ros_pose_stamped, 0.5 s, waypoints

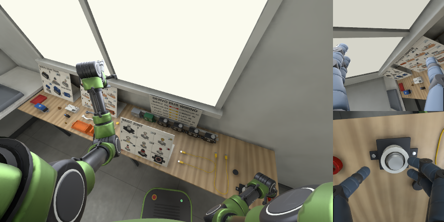R 230 -540 817, 0 1 -100, 24 97 1, 63, tips 0 -40 145, 12 40 147, -12 40 147. L 695 445 1285, 86 31 -41, -38 -14 -91, 126, tips 0 75 145, 12 -74 147, -12 -74 147. Base. Camera 106 9 1781, 59 6 -81, 11 -99 0
right_pose: {position: {x: 0.2301, y: -0.5400, z: 0.8169}, orientation: {x: -0.120, y: -0.993, z: -0.007, w: 0.002}}
right_gripper: {position: 0.0629}
right_thumb: {thumb_x: 0.0000, thumb_y: -0.0405, thumb_z: 0.1451}
right_index: {index_x: 0.0115, index_y: 0.0396, index_z: 0.1467}
right_middle: {middle_x: -0.0115, middle_y: 0.0395, middle_z: 0.1466}
left_pose: {position: {x: 0.6948, y: 0.4447, z: 1.2847}, orientation: {x: -0.688, y: 0.480, z: -0.312, w: 0.447}}
left_gripper: {position: 0.1261}
left_thumb: {thumb_x: 0.0000, thumb_y: 0.0752, thumb_z: 0.1454}
left_index: {index_x: 0.0115, index_y: -0.0741, index_z: 0.1465}
left_middle: {middle_x: -0.0115, middle_y: -0.0741, middle_z: 0.1465}
base: {forward: 0.0000, left: 0.0000, turn_left: 0.000}

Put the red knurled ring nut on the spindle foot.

right_pose: {position: {x: 0.2060, y: -0.6782, z: 0.8062}, orientation: {x: -0.130, y: -0.992, z: -0.005, w: 0.000}}
right_gripper: {position: 0.0665}
right_thumb: {thumb_x: 0.0000, thumb_y: -0.0422, thumb_z: 0.1451}
right_index: {index_x: 0.0115, index_y: 0.0415, index_z: 0.1467}
right_middle: {middle_x: -0.0115, middle_y: 0.0415, middle_z: 0.1465}
left_pose: {position: {x: 0.6952, y: 0.4436, z: 1.2847}, orientation: {x: -0.688, y: 0.480, z: -0.312, w: 0.446}}
base: {forward: 0.0000, left: 0.0001, turn_left: 0.000}
